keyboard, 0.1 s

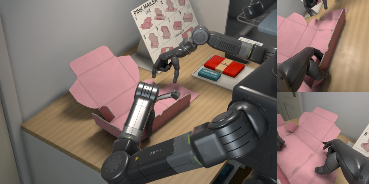R 109 960 1407, -18 90 -39, -93 -2 37, 49, tips 15 2 125, 15 90 125, 6 43 74, -10 40 66, -22 39 60. L 39 1022 1161, 6 98 -18, 17 -19 -97, 41, tips 15 -18 125, 23 -74 125, 6 -75 125, -10 -40 66, -21 -39 60. Base. Camera 1044, 0 59 81, 100 0 0

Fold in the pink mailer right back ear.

R> d2 f2 w5 k2 e4 x1 L> z12 index 1 -1 0
